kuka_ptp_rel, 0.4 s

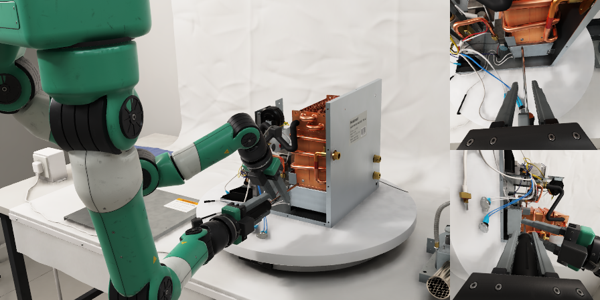R joints -34 4 83 -99 -19 -171, 473 22 179, 97 25 0, 0 0 100, 28. L joints -27 40 74 157 88 39, 530 33 181, 54 16 -83, 28 -96 0, 29. Torso joints 291. Base. Camera -274 -864 689, 56 77 -30, 80 -60 -6

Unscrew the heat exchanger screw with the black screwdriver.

R: GRIP(18.9)
L: PTP_REL {A1 -0.06, A2 -0.18, A3 0.16, A4 -0.03, A5 0.02, A6 0.07}
